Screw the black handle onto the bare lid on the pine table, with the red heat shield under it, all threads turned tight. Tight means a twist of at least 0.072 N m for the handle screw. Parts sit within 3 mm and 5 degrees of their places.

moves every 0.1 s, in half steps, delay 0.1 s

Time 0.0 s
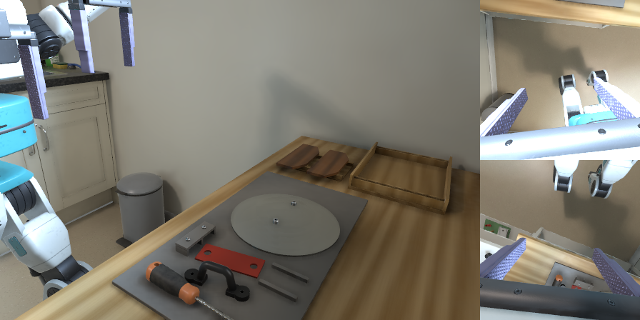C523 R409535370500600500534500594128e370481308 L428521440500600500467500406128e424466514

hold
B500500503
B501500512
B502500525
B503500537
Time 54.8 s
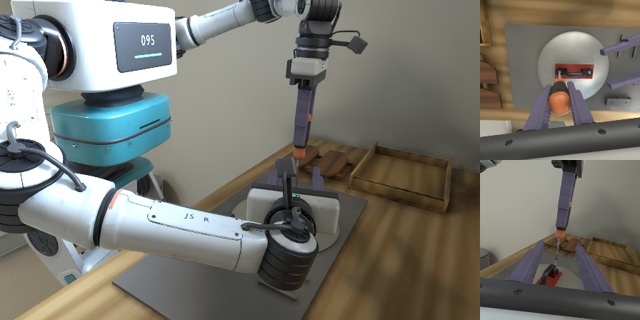C523 R529559391523504597597500477060e441537329 L535553415499600500480499402029e519480488

L500498500500388500500e492480500
L500500502500388500500
L500502502500396500500e490480501
L500506500500436500500
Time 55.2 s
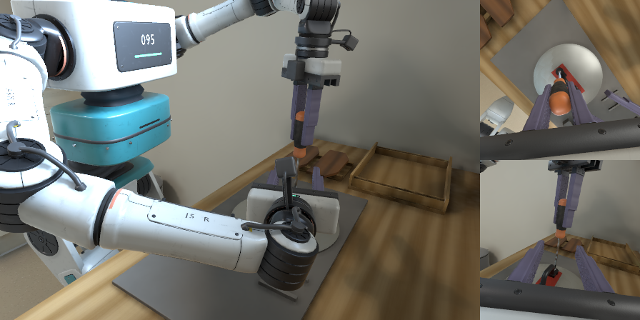C523 R529559391523504597597500477060e441537330 L535553415499600499560499420029e517475488

L500510500
L500508500
hold
hold
L500508500500548500500
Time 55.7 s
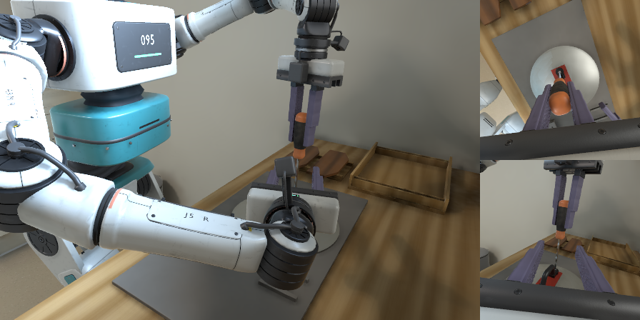C523 R529559391523504597597500477060e441537330 L535553415500600499567499426029e517475487

L500508500500596500500e510520503
L502508500500614502500e510522503
L502508500500616502500e510524501
L500508500500616502500e510524499
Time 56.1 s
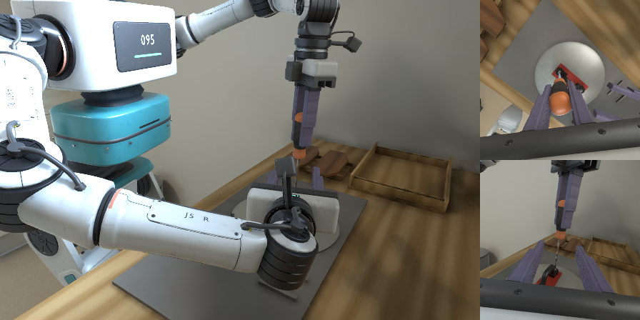C523 R529559391523504597597500477060e441537330 L535553415499600500506500400029e519479488

L500508500500616500500e510524497
L498508500500616500500e508522500
L500508500500616502500e506520500
L500508500500616502500e506518500
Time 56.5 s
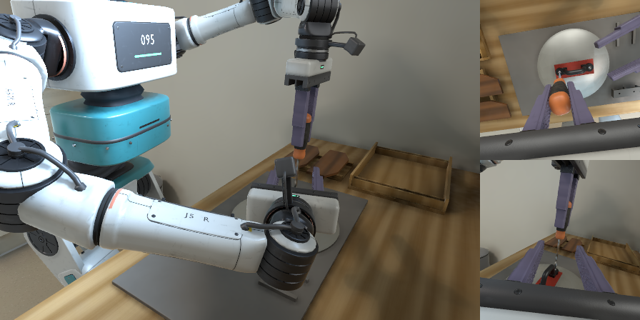C523 R529559391523504597597500477060e441537330 L535553414499600501428500431029e520483487

L498508500500616500500e506518500
L498508500500616500500e506518502
L500508502500616500500e506516502
L500508502500616502500e506518502
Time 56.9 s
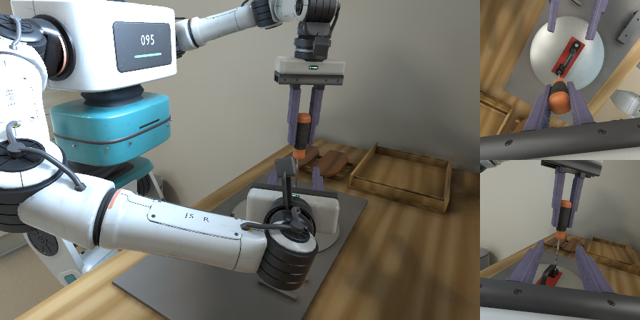C523 R529559391523504597597500477060e441537330 L535553414500600502401500511029e521486487

L500508502500616500500e506518504
L500508502500616500500e504512506
L500508502500616500500e504512506
L502508502500616500500e506518506
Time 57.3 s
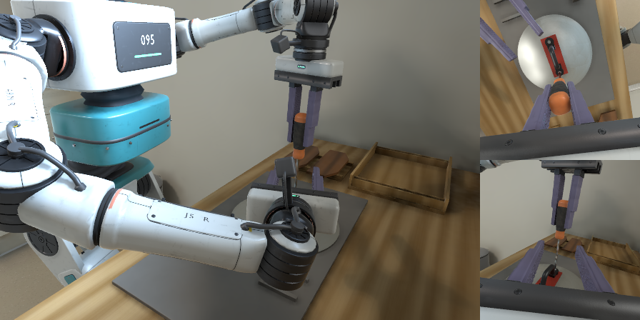C523 R529559391523504597597500477060e441537330 L535553414501600501444500583029e522488488

L502508502500616500500e506518506
L502508502500616500500e504512508
L502508502500616500500e504514506
L502508500500616500500e504516506
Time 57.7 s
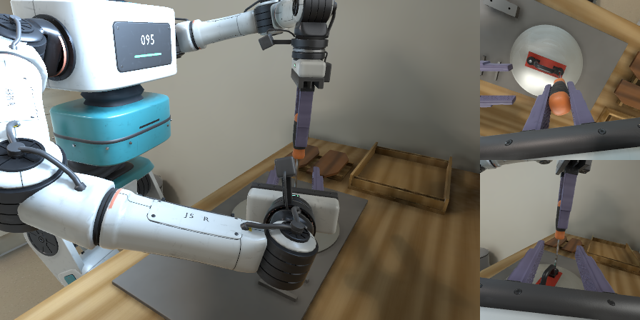C523 R529559391523504597597500477060e441537330 L535553415502600500527499596029e523491489

L502508500500608500500e504514506
L502502500500562500500
L502496500500504500500
L500494500500448500500
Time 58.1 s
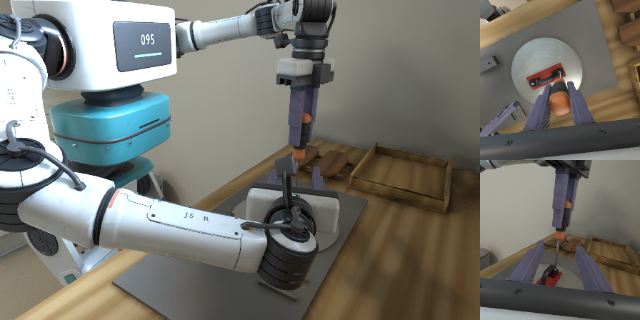C523 R529559391523504597597500477060e441537330 L535553415502600500575499566029e523492489

L500496500500408500500e498492496
L500498500500392500500
L500500500500388500500e496486498
L500500498500388500500
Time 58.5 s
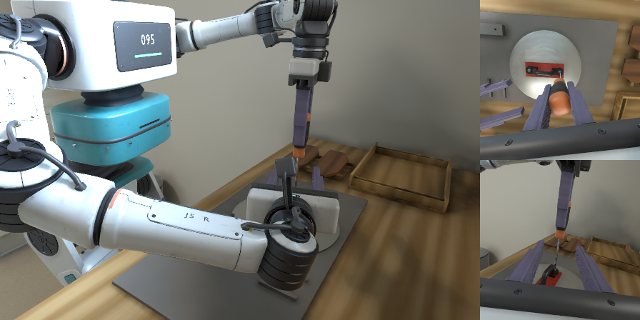C523 R529559391523504597597500477060e441537330 L535553415501600501516499599029e523490489

L500498498500388500500
L500500500500388500500e496488496
L500500500500388500500
L500500500500388500500
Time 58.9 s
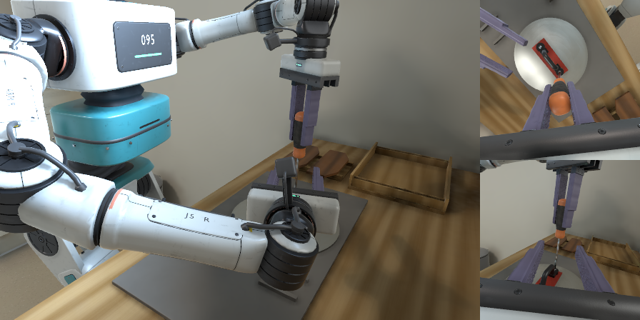C523 R529559391523504597597500477060e441537329 L535553415500600501436499577029e522488488

L500500500502388500500e496488494
L500500500502388500500
L502498500500388500500e496486498
L500500500500390500500
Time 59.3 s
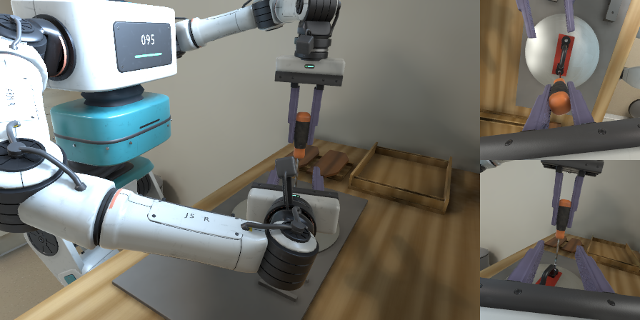C523 R529559391523504597597500477060e441537330 L535553414499600502400499502029e521485487

L500498500500390500500e494482500
L500500500500388500500
L502500500500388500500
L500500500500388500500e494482502
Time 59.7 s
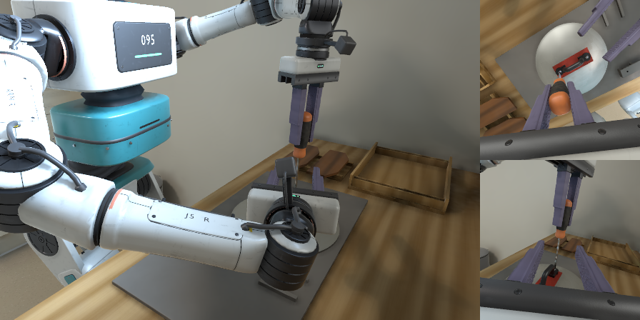C523 R529559391523504597597500477060e441537330 L535553414499600501433499426029e520482487

L500498500500388500500
L500498500500388500500e492480502
L500500502500388500500
L500500502500388500500e490478501
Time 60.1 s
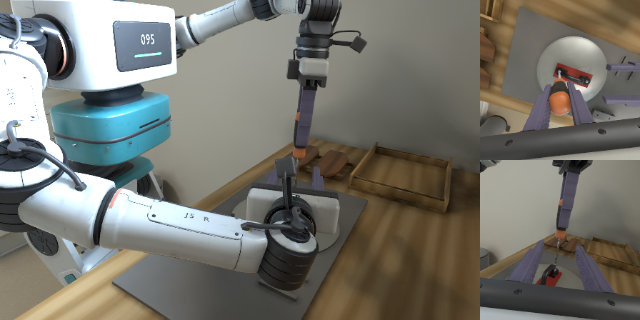C523 R529559391523504597597500477060e442537330 L535553415499600499512500401029e519478488

L500500502500396500500
L500506500500436500500
L500510500
L500508500500498500500
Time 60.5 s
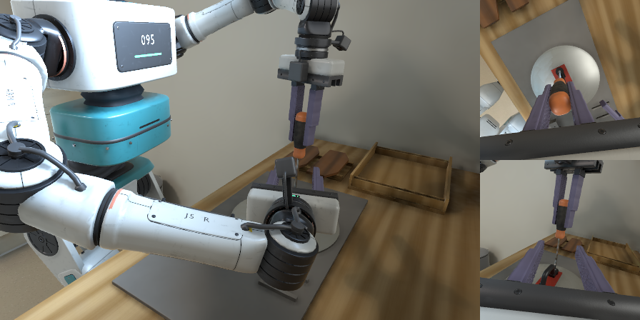C523 R529559391523504597597500477060e441537330 L535553415499600499567500425029e517475488

L500508500
hold
hold
L500508500500548500500
L500508500500598500500e508518504
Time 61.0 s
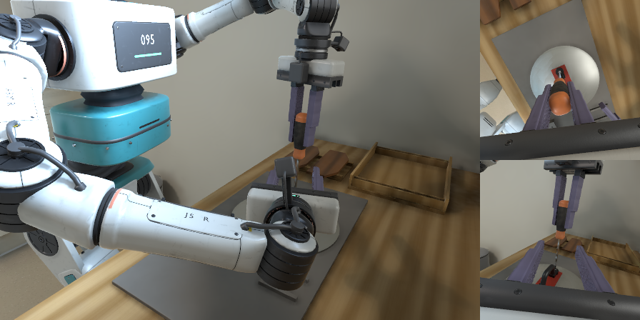C523 R529559391523504597597500477060e441537330 L535553415500600499556499417029e518476488

L500508500500614502500e508520504
L500508500500616502500e510524499
L500508500500616500500e510524499
L500508500500616502500e510526499
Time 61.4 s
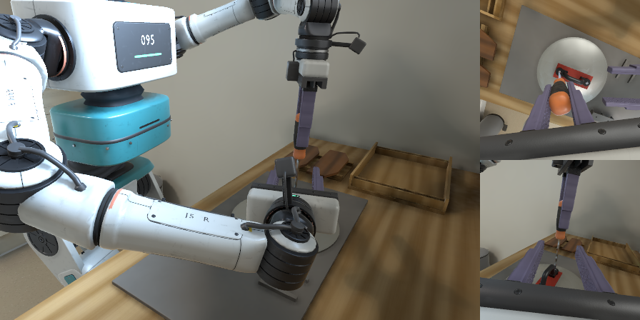C523 R529559391523504597597500477060e441537330 L535553414499600500473500404029e519480488

L500508500500616502500e508522498
L500508500500616500500e506516498
L498508500500616500500e506518500
L500508500500616500500e506518502
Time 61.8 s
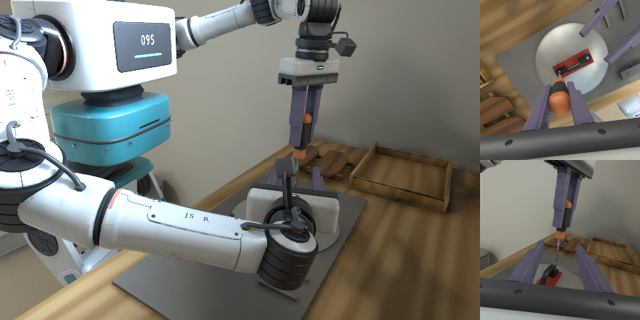C523 R529559391523504597597500477060e441537330 L535553414499600501409500458029e521484487

L500508500500616500500e506518500
L500508500500616500500e506518502
L500508500500616500500e506516502
L500508502500616500500e506516504
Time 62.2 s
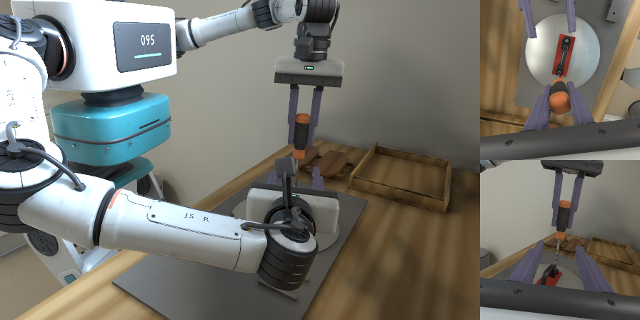C523 R529559391523504597597500477060e441537330 L535553414500600502409500542029e522486487

L500508502500616500500e506516506
L502508502500616502500e504514506
L502508502500616502500e504514506
L500508502500616500500e506518506
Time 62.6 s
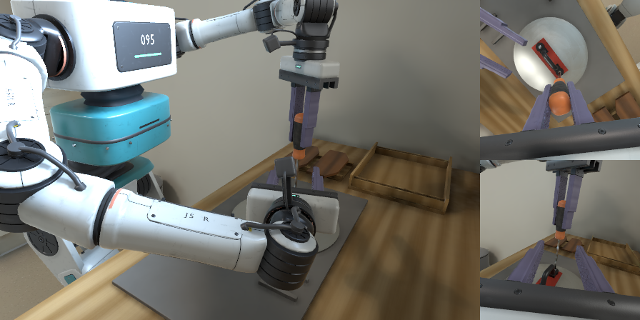C523 R529559391523504597597500477060e441537330 L535553415501600501474499597029e522489488

L500508502500616500500e506518506
L502508502500616500500e504512506
L502508502500616500500e504512506
L502506500500608500500e504516506
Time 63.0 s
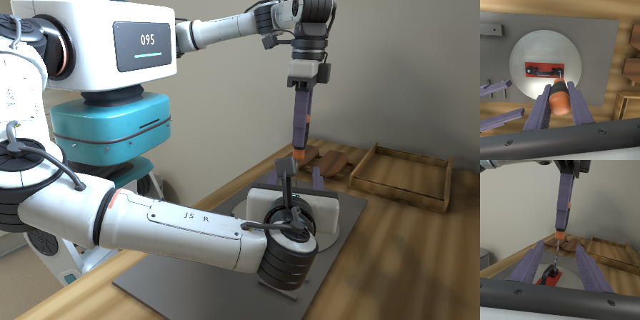C523 R529559391523504597597500477060e441537330 L535553415502600500557499582029e523491489

L502502500500560500500
L502496500500504500500
L500494500500448500500
L500496500500408500500e496486498
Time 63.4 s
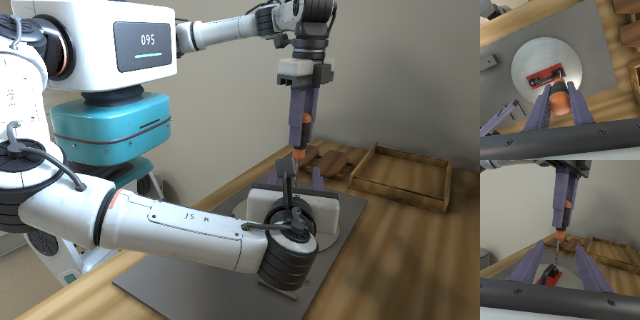C523 R530559391523504597597500477060e441537330 L535553415501600500563499578029e523492489

L500498500500392500500
L500498500500388500500
L500500500500388500500e496486498
L500500498500388500500
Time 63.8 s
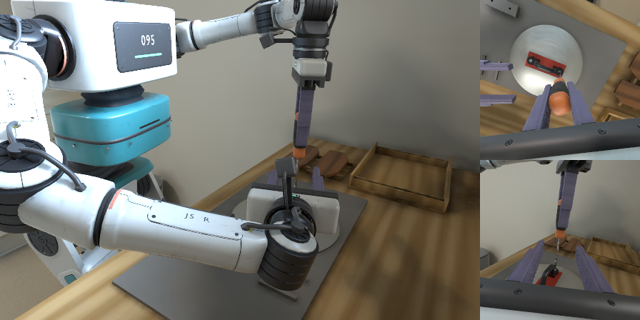C523 R530559391523504597597500477060e441537330 L535553415501600501484499599029e523489488

L500500498500388500500
L500500500500388500500e496488498
L500498500500388500500
L500498500500388500500
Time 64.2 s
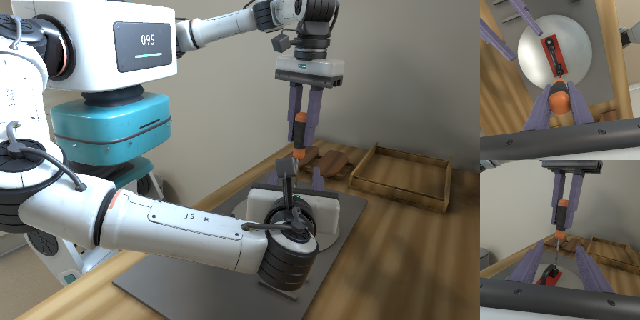C523 R529559391523504597597500477060e441537330 L535553414500600501415500553029e522487488

L502500500500388500500e496488496
L502500500500388500500
L500500500500390500500e496484498
L500500500500390500500
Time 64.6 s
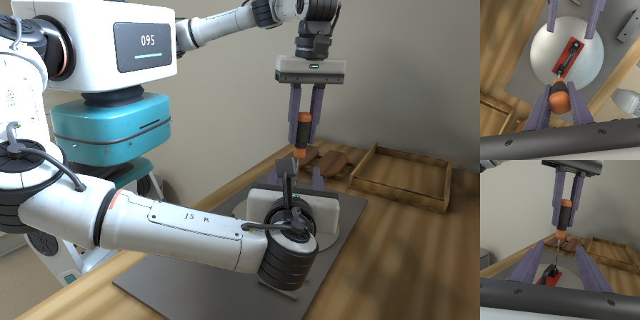C523 R530559391523504597597500477060e441537330 L535553414499600501404500470029e521484487

L500498500500388500500
L500500502500388502500e494484500
L500500500500388502500
L500500500500388500500
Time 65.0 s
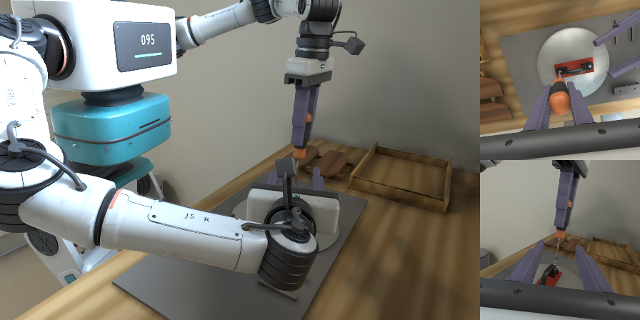C523 R529559391523504597597500477060e441537330 L535553414498600500460499408029e520481488

L500500500500388500500e492480502
L500498500500388500500
L500498500500388500500e490476499
L500502502500396500500
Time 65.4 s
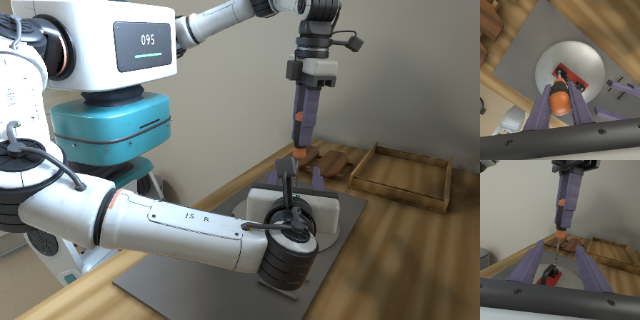C523 R530559391523504597597500477060e441537330 L535553415499600499543500410029e518476488

L500506502500436500500
L500510500
L500508500500498500500
hold
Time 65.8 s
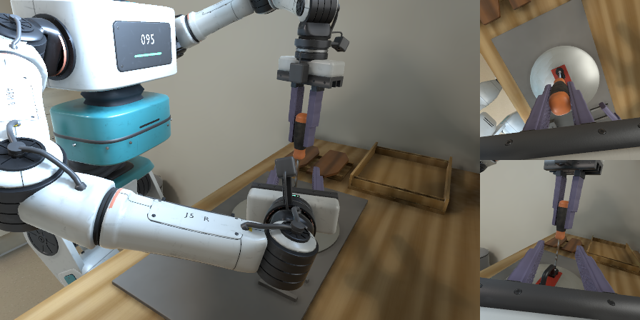C523 R529559391523504597597500477060e442537330 L535553415499600499567499426029e517475488

hold
L500508500500548500500
L500508498500598500500e508520502
L500508500500614502500e508522500
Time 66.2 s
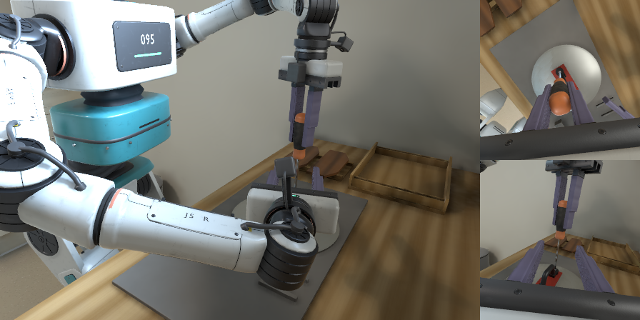C523 R529559391523504597597500477060e441537330 L535553415499600499537499407029e518477488

L500508500500616502500e510524501
L500508500500616500500e510522501
L500508500500616502500e508522500
L500508500500616502500e508522500
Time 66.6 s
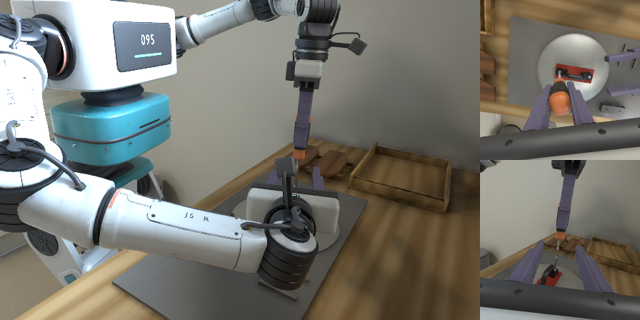C523 R529559391523504597597500477060e441537330 L535554414499600500453500412029e520481487

L500508500500616500500e508520500
L498508500500616500500e506518502
L500508500500616500500e506520500
L500508500500616502500e506518500
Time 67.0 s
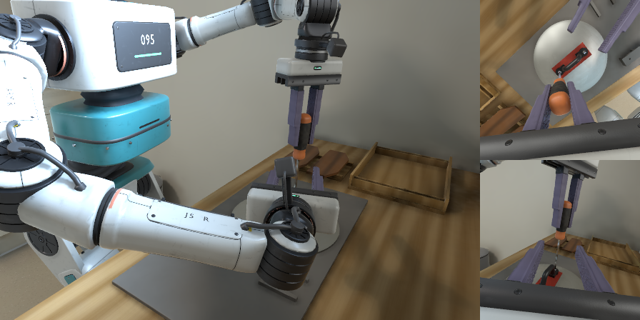C523 R529559391523504597597500477060e441537330 L535554414500600501402500479029e521484487

L500508500500616502500e506518502
L500508502500616500500e506518504
L500508502500616500500e504514506
L500508502500616500500e504512506
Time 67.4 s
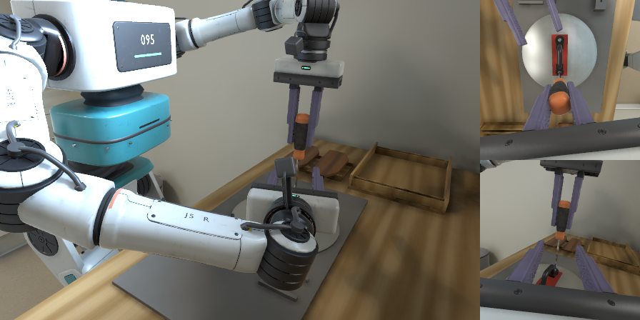C523 R529559391523504597597500477060e441537330 L535554414501600501421500561029e522487487

L500508502500616500500e506516504
L500508502500616500500e506518504
L502508502500616500500e506518506
L502508502500616500500e504512508
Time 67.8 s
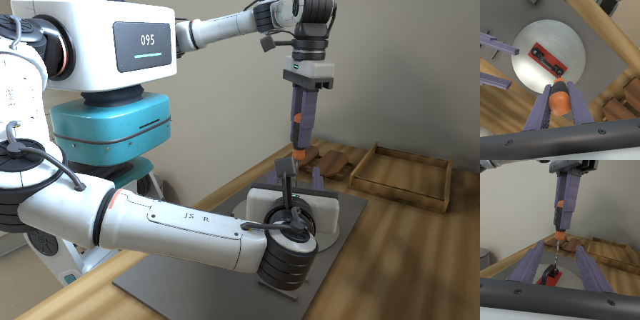C523 R529559391523504597597500477060e441537330 L535554415502600501495499600029e523490488

L502508500500616500500e504514506
L502508500500616500500e504516504
L502506500500608500500e504514504
L502502500500560500500
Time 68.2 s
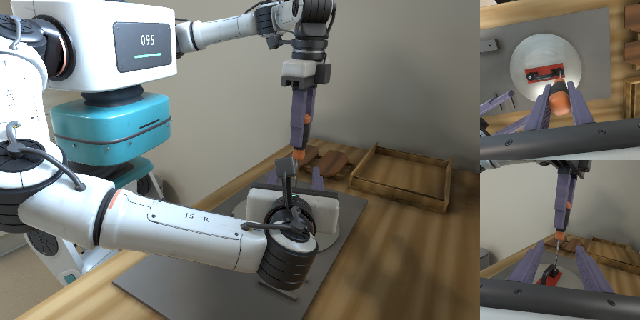C523 R529559391523504597597500477060e441537330 L535554415502600500572499570029e523492489

L502496500500504500500
L500494500500448500500
L500496500500408500500e496486500
L500498500500392500500
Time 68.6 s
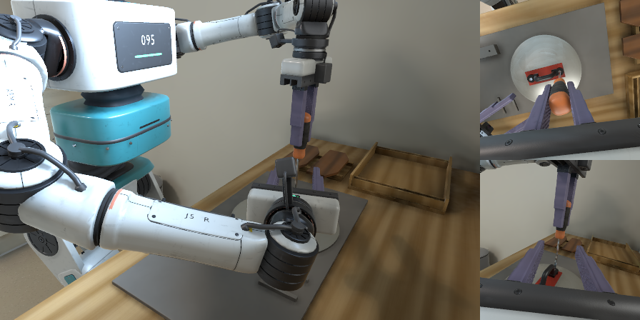C523 R530559391523504597597500477060e441537330 L535553415501600500547499589029e523491489

L500498500500388500500
L500500500500388500500e496486496
L500500500500388500500
L500498498500388500500
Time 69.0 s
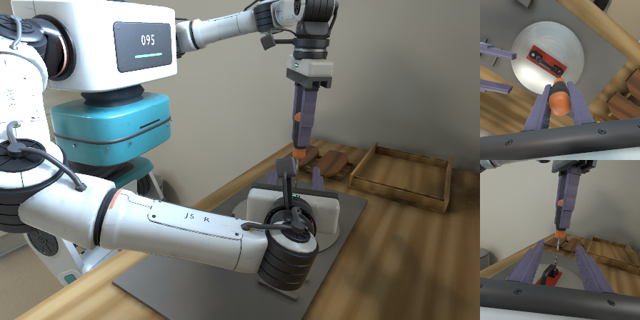C523 R529559391523504597597500477060e441537330 L535553415501600501463499593029e522488488

L500500498500388500500
L500500500500388500500e496486496
L500500500500388500500
L500498500500388500500
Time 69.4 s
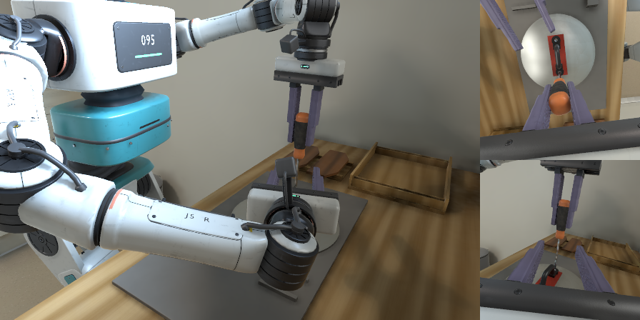C523 R529559391523504597597500477060e441537330 L535553414500600501406500533029e522486488

L502500500500390500500e496486496
L502500500500390500500
L500500500500388500500e494482498
L500500500500388502500
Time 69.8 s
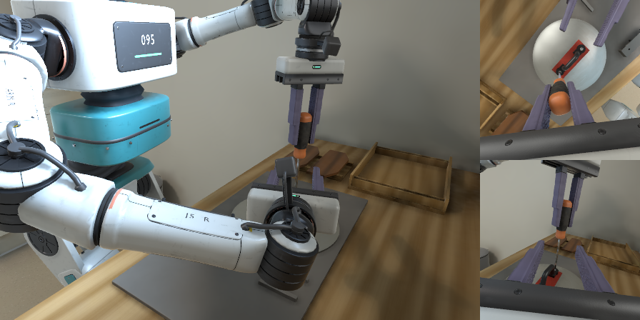C523 R530559391523504597597500477060e441537330 L535553414499600501413500451029e520483487

L500498500500388502500
L500500500500388500500e494482502
L500500502500388500500
L498498502500388500500
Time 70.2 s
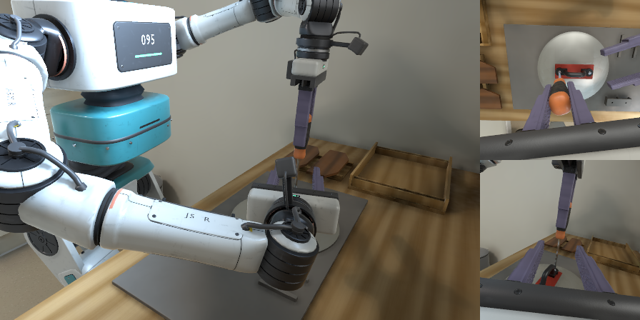C523 R529559391523504597597500477060e442537330 L535553414498600499480499402029e519480488

L500500502500388500500e490478501
L500500500500388500500
L500500500500396500500
L500506500500436500500
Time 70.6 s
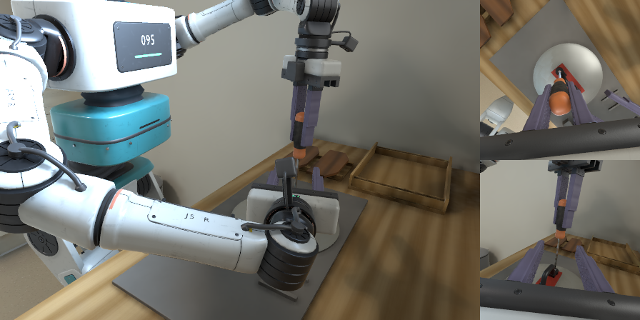C523 R529559391523504597597500477060e441537330 L535553415499600499560499420029e518476488

L500510500e498496498
L500508500
hold
hold
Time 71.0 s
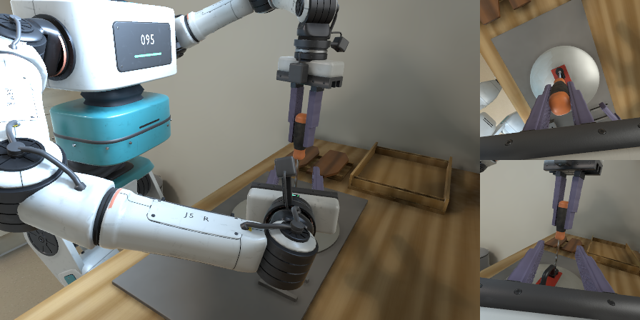C523 R529559391523504597597500477060e441537330 L535554415500600499567499426029e517475487

L500508500500548500500
L500508500500596500500e510522501
L502508500500614502500e510524501
L500508500500616502500e512526499
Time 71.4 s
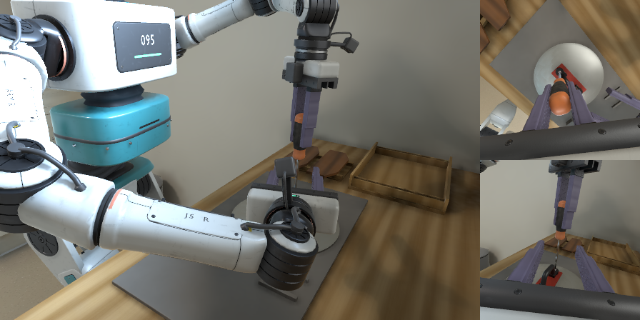C523 R529559391523504597597500477060e441537330 L535554415499600499517500401029e518478488

L500508500500616500500e510522501
L500508500500616500500e508520500
L500508500500616502500e508522500
L500508500500616502500e508522500
